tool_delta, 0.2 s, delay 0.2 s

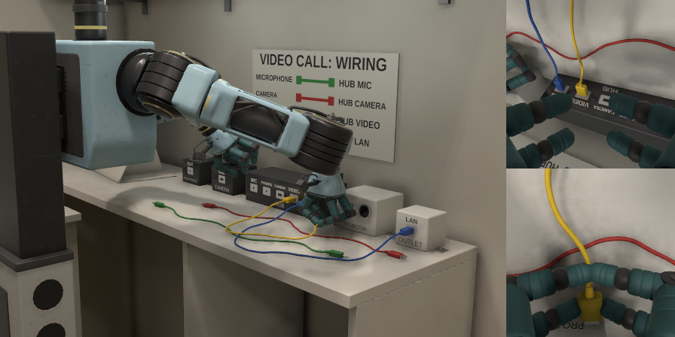R 161 427 1405, 0 100 0, -70 -1 72, 0, tips 19 -4 107, 19 6 107, -19 15 108, -19 -15 108. L -10 326 1534, 61 79 8, -54 34 77, 28, tips 19 22 109, 19 -22 109, -19 -22 109, -19 22 109. Base. Camera 1297, 0 20 98, 100 0 0

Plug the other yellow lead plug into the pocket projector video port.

R529493460501500513500t500511490i500482483m500480483r500520483 L500500500500500500499t500500500i500500500m500500500r500500500 B500500500
